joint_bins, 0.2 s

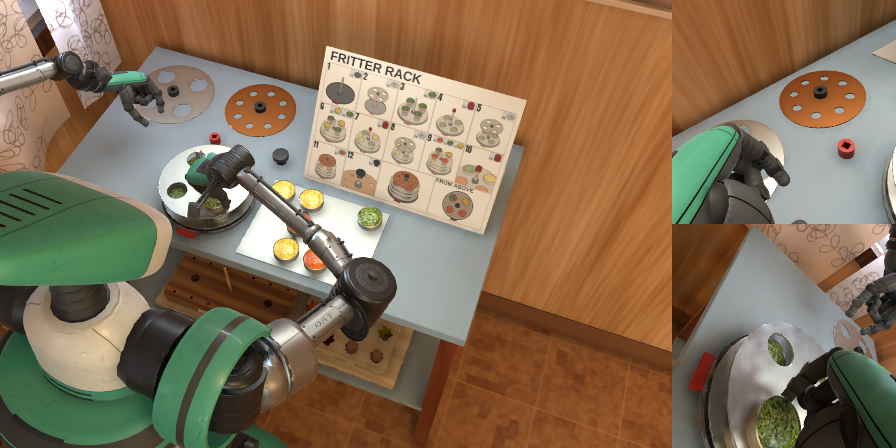R joints 74 22 -74 102 64 -63 -8, 459 101 77, 17 -4 -98, 17 99 -1, 32, tips 15 15 124, 15 78 126, 6 45 62, -10 42 56, -22 42 51. L joints -54 118 40 81 142 -35 -15, 590 339 96, -8 -40 -91, -99 17 1, 20, tips 15 -22 124, 15 -71 125, 6 -44 74, -10 -40 66, -21 -39 60. Torso joints 232. Base. Camera -187 -507 1213, 51 25 -83, 43 -90 -1

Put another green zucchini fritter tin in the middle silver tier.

128 128 128 128 128 129 128 82 127 118 129 127 137 129 128 128 128 128 128 128 128 128 128 128 128 128 128 128 128 128 51 128 128 128 128 128 128 128 128 128 128 128 128 128 128 128 128 128 128 128
